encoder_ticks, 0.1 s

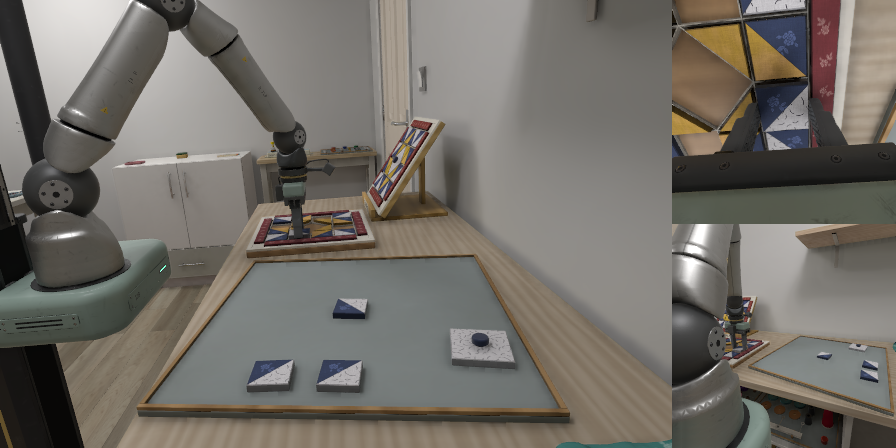R joints -19 30 16 114 -13 37 43, 434 246 43, 0 0 -100, -1 -100 0, 51. Torso joints 471. Base. Camera 502 -781 337, 2 96 -27, 100 -4 -7
1830,2394,2226,3346,1901,2470,2543,51,471,0,0,2048

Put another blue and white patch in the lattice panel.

1830,2398,2225,3347,1898,2466,2539,66,471,0,0,2048
